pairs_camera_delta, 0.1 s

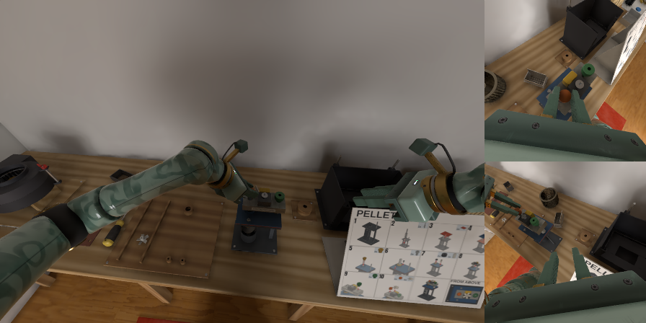R 283 83 429, -40 22 89, 79 -42 46, 27. L 26 83 531, 57 39 72, 44 60 -67, 22. Base. Camera 699, 0 -74 -67

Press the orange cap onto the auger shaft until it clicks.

R: position x=+0 y=+0 z=+0 | L: position x=-2 y=+7 z=+7 grip=-10 | base forward=+0 left=+0 turn_left=+0.0
